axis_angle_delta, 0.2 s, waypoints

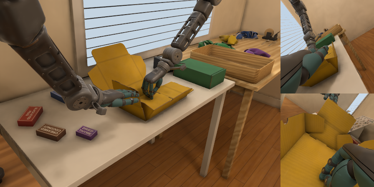R 122 -116 756, 3 18 -98, 17 97 18, 0, tips 15 49 116, 25 49 125, 4 47 124, -12 51 122. L 24 195 831, 1 -33 -94, -8 94 -33, 30, tips 55 -104 74, 27 -143 97, 4 -154 102, -17 -145 98. Base. Camera -450 680 1271, 56 -69 -46, -77 -64 4

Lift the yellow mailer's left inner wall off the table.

right position: -0.1 -0.2 -0.6; rotation: -0.95 -0.24 -0.17 0.6; thumb: -0.5 -0.8 0.4; index: 0.2 0.4 0.2; middle: 0.0 0.3 0.1; ring: 0.0 0.0 0.0
left position: -4.8 0.3 1.5; rotation: 0.36 0.04 0.93 7.6; gripper: 3.0; thumb: 0.0 0.0 0.0; index: 0.0 0.0 0.0; middle: 0.0 -0.1 -0.1; ring: 0.0 0.1 0.1
base: 0.0 0.0 0.0
